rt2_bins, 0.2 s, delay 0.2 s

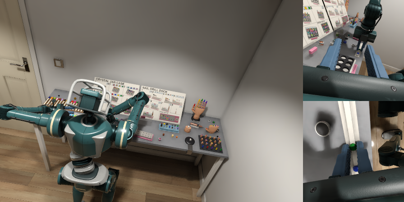R 331 -81 20, 1 -12 -99, -100 -9 0, 13. L 329 242 187, 26 -97 0, -97 -26 1, 44. Base. Camera -845 -323 1369, 78 -2 -63, 10 -98 16

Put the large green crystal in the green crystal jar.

0 128 127 139 128 128 129 255 128 128 128 128 128 128 154 128 128 128
